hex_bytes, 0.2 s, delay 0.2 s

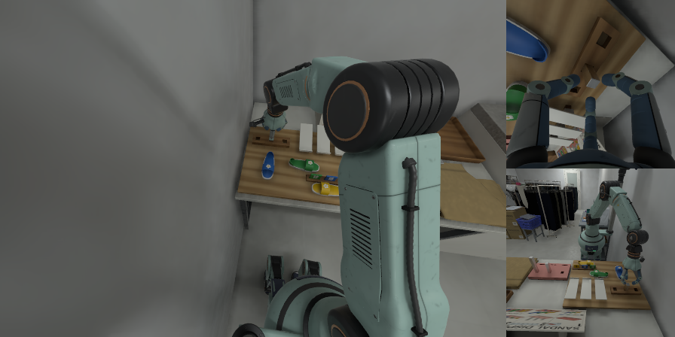R 85 554 532, 3 96 27, 14 -27 95, 40, tips 0 -27 147, 24 14 147, -25 14 146. Base. Camera 1465, 0 85 52, 100 0 0

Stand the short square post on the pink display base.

7FC7F68AC8028077E4DDF800813800800800800800800800800800800
